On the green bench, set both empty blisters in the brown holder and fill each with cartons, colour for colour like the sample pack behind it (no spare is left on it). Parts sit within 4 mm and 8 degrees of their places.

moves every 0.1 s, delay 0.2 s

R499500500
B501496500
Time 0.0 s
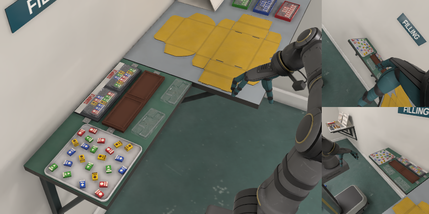C546 R563685446500600500405500531080t513490603i518589604m503590605e573630365

B503487500
B506475500
B509463500
B511452500
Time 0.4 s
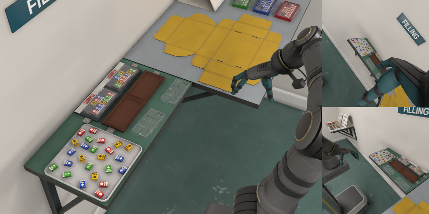C546 R563685450500600500405500531080t513490603i518589604m503590605e573630370

B513445500
B514440500
B515438500
B515439500
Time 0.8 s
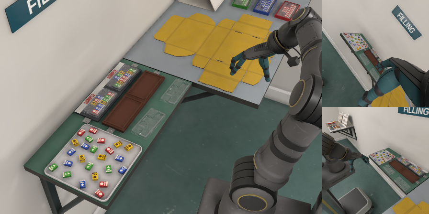C546 R565685474500600500405500531080t513490603i518589604m503590605e575630393

B514443501
B512449501
B509458500
R499499499 B507469500
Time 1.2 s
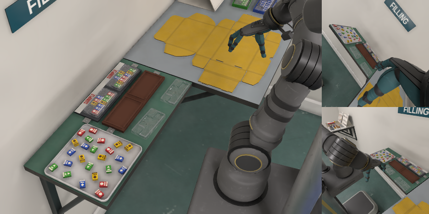C546 R567685500500600500405500531080t513490603i518589604m503590605e577630418

B504482500
hold
hold
hold
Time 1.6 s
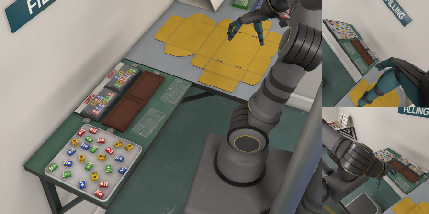C546 R568685509500600500405500531080t513490603i518589604m503590605e578630427

hold
hold
hold
hold
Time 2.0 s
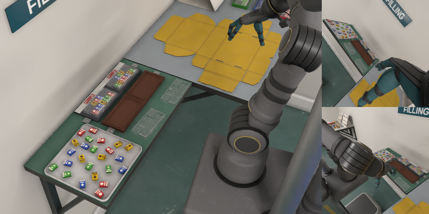C546 R568685508500600500405500531080t513490603i518589604m503590605e578630427

R499502500
R499508500e500508500
R499515500e500516500
R499523501e500523500
R499529501e501525501
R499530501e502526500
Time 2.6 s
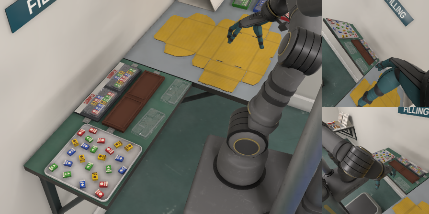C546 R568690508500600500405500531080t513490603i518589604m503590605e578634427

R499528500e501526500
R499525500e500526500
R499525500e499526500
R499526501e500526500
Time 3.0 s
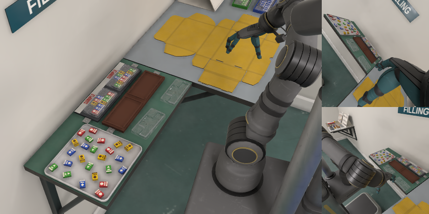C546 R568700508500600500405500531080t513490603i518589604m503590605e578643427

R499526501e500526500
R499526501e500526500
R499525500e500526500
R499525500e500526500
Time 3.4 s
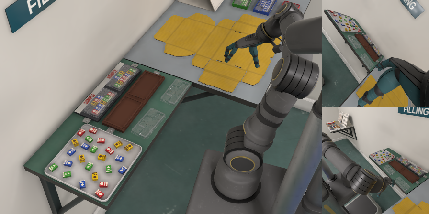C546 R568711508500600500405500531080t513490603i518589604m503590605e578653427

R499525500e500526500
R499525501e500526500
R499522501e499525500
R499515500e498522500
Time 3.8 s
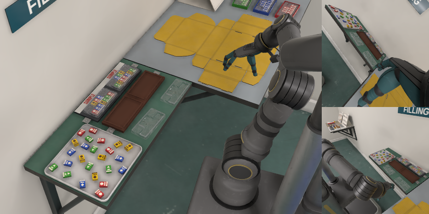C546 R568719508500600500405500531080t513490603i518589604m503590605e578662427

R499508500
hold
hold
R498501500
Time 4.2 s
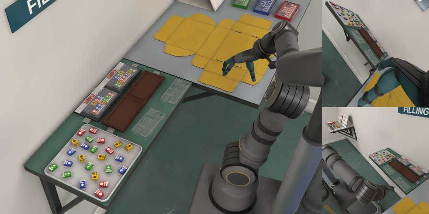C546 R568722508500600500405500531080t513490603i518589604m503590605e578667427

R491502498500501500500t500505501i500495501m500495500
R482505495
R467510489500503500500i500495501m500495500
R455514485500504500500t500505500i500496500m500495500
R443517480500506500500t500506501i500497501m500499500
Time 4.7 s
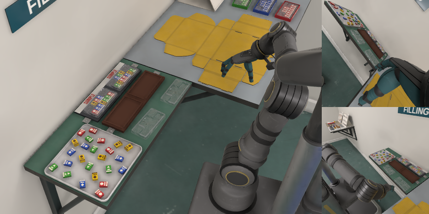C546 R564723507500600500405500531078t513494604i518584605m503585605e575666425

R435518478500506500500t500516501i500490501m500495500
R430519476500506500500t500503500i500498500m500498500
R428520475500506500500t500509500i500494500m500495500
R428521475500507500500t500493499i500505499m500501500
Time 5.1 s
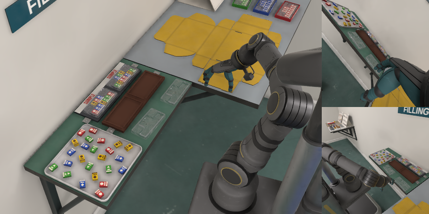C546 R545729500500600500408500538062t513504605i518577607m503581605e578668416

R428521476500507501500i500504499m500501500
R428521476500507501500
R429521476500506501500
R436519477500506501500
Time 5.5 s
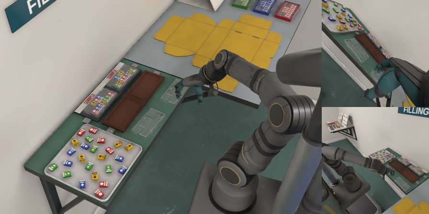C546 R520737491501600500411501546067t513500605i518580606m503580605e576667414

R444516480500505501500t500499500
R457512485
R469509490500502501500
R482505495
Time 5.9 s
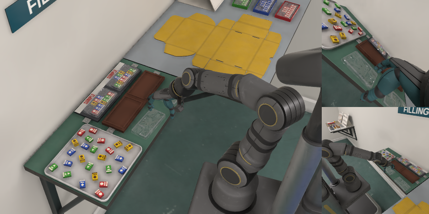C546 R499743483501600500415501552069t513498604i518580605m503580605e568665418

hold
hold
R499500500
hold
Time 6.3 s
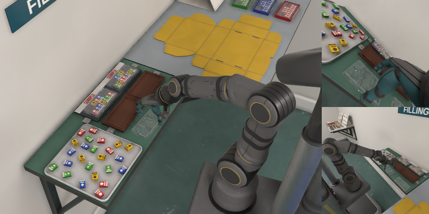C546 R493745481500600500415500553070t513498604i518580605m503580605e566665419

hold
R499506500499500500500
R499512500
R499514500
R499512501t500503500i500497500m500497500
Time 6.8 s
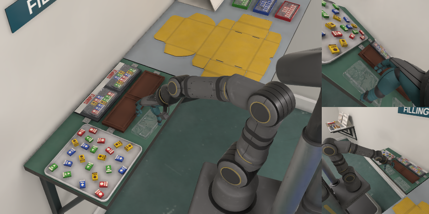C546 R492747480500600499415500553070t513498604i518580605m503580605e565665420

R498507501t500505500i500495500m500495500
Rt500505500i500495500m500495500
Rt500505500i500494500m500495500
Rt500505500i500495500m500495500
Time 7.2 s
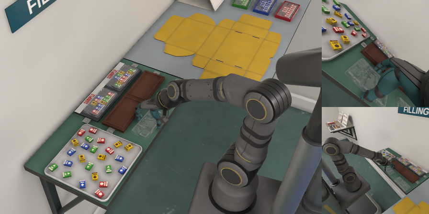C546 R492750481500600499415500553061t513502604i518576605m504576605e564664421

Rt500502500i500499500m500499500
Rt500506500i500497500
Rt500510500i500495500m500499499
hold
Rt501510500i500493500m500496500
R499499501
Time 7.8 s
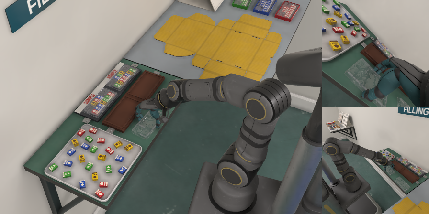C546 R492750481500600499415500553058t513504604i518574605m504575605e564664421

R500492501
R499485501
R493483504
R486487508500499500500
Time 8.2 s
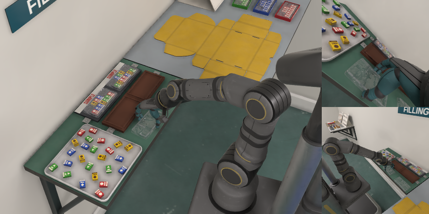C546 R492748481500600500415500553058t513504604i518574605m504574605e565665420

R473491515500497500500
R464494520500496500500
R458498523500495500500
R459502522500495500500
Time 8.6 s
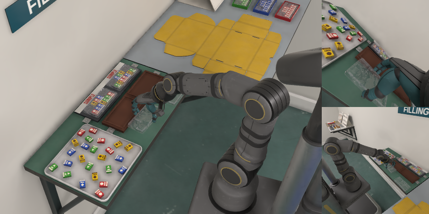C546 R486744484500600500414500551058t513504604i518574605m504574605e559664424

R466504518500496501500
R475505513
R486503508
hold
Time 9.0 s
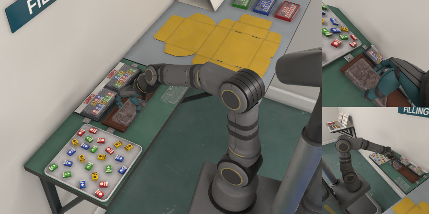C546 R473744491501600499412501547058t513504604i518574605m504574605e548666432

hold
R500500500
R500500500500499500500
hold
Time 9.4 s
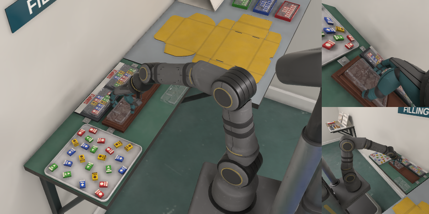C546 R470745492500600499411500547058t513504604i518574605m504574605e546666433

hold
hold
R500501500501500500500
R500503499502500500500
R499504499
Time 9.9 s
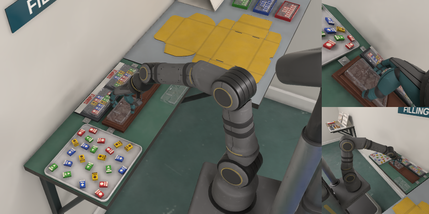C546 R470745492500600500411500546058t513504604i518574605m504574605e546666433

R499505500t500507500i500495500m500497500
Rt500502500i500498500m500499500
Rt500499500i500501500m500501500
Rt500499500i500502500m500502500
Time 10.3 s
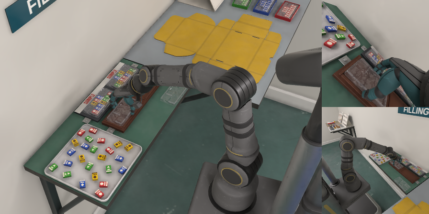C546 R470746492500600501411499546058t513503604i518574605m504575605e546666433

Rt500499500i500502500m500502500
Rt500498500i500503500m500503500
R500500500t500495500i500506500m500505500
Ri500505500
hold
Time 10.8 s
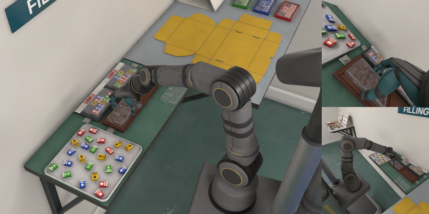C546 R470747492500600501411499546064t513501604i518577605m503578605e546666433

hold
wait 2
R500493501
R501486501t500501500i500499500
R507485504
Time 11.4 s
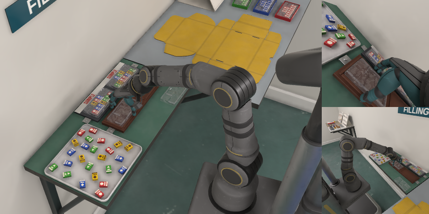C546 R470746492500600501411499546071t513497604i518581605m503581605e546666433

R515490509
R528494517500501499500
R540497524
R553498530500502500500
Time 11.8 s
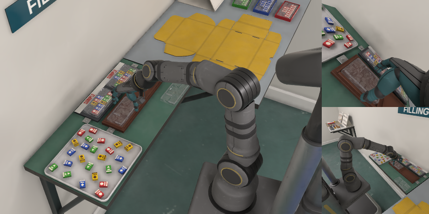C546 R475742495500600501411499546070t513498604i518581605m503581605e549665432

R560499534
R563500536
R563501536499501499500
R558504533499501499500
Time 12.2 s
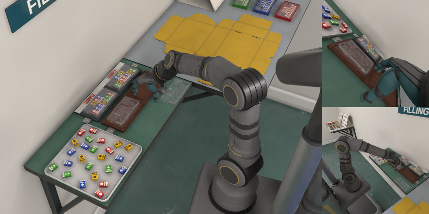C546 R494741506500600501412499547070t513498604i518580605m503581605e553665432

R551507529
R538508522500501500500
R526507515
R514504509
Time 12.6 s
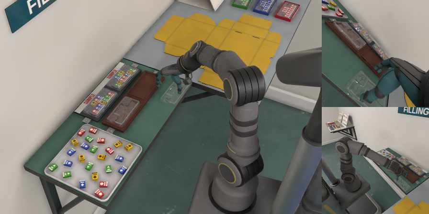C546 R513743517500600500412500548070t513498604i518580605m503581605e552666437

R506503504
hold
R500500500
hold
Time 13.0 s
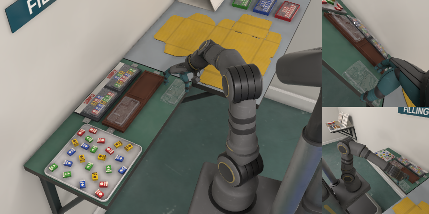C546 R517745519500600500413500549070t513498604i518580605m503581605e552666438

R499501500
R498507500
R498512500499501499500
R498514500
R498512500
R498508500
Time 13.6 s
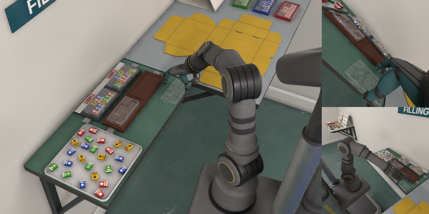C546 R516747519500600500413500549070t513498604i518580605m503581605e551667439

hold
hold
Rt500504500i500496500m500497500
Rt500507500i500494500m500492500
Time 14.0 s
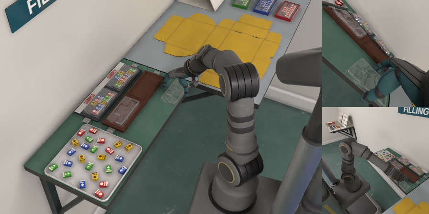C546 R516750519501600500413501549070t513498604i518580605m503581605e551667440

R499499501i500494500m500490500
Rt500506500i500494500m500495500
Rt500503501i500498501m500501500
R499500500t500508501i500497501m500499500
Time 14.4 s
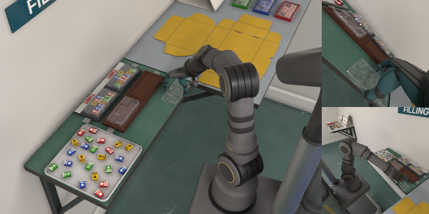C546 R516750519501600500413501549059t513503604i518574605m503574605e550667440

Rt500511500i500495500
Rt500510500m500497500
hold
Ri499494500m500496499
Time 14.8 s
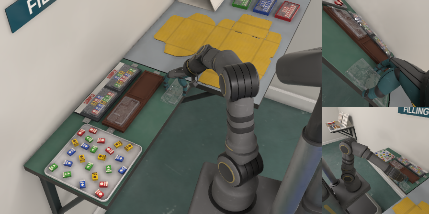C546 R516750519501600500413501549058t513505605i518575605m503576606e550667440

Rt501508500
hold
hold
R500492500
R498484501
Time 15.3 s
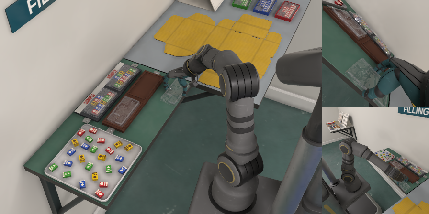C546 R516750519501600500413501549058t513504605i517575605m503575605e550667440

R491482503500499500500
R481486505
R466491508
R454494512500498500500
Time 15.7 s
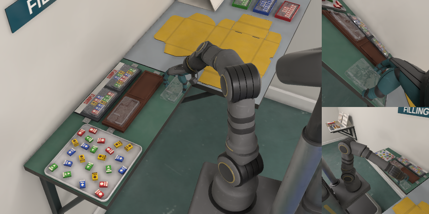C546 R514745520501600500413501549058t513504605i517575605m503575605e551667439

R447498514t499509500i500494500m500497500
R447502514500498501500
R456505510
R468505508
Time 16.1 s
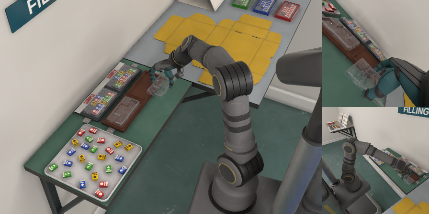C546 R496744524501600499412501547058t513504605i518575605m503575605e543670445

R482503504501499500500
R492501502
hold
hold
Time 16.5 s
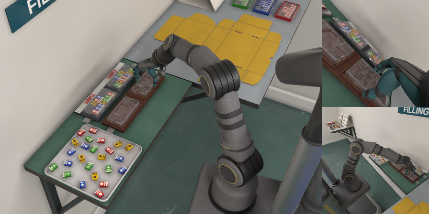C546 R488745526501600499411501546058t512505605i518575605m503575605e539672448

hold
R500501500500501501500
R500502500
R500504500499501501500
